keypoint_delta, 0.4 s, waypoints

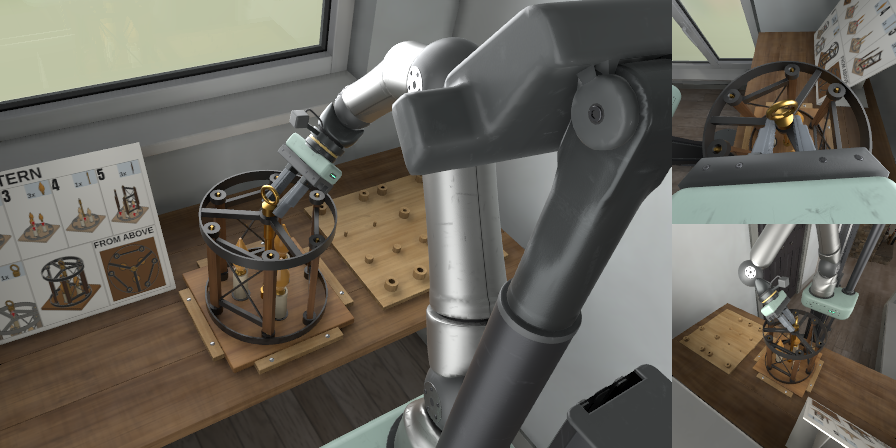R -41 706 822, -58 69 -43, -61 -2 79, 25. Camera 1719, 6 67 74, 100 -10 0

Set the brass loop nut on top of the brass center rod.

R500500500518500477482500523
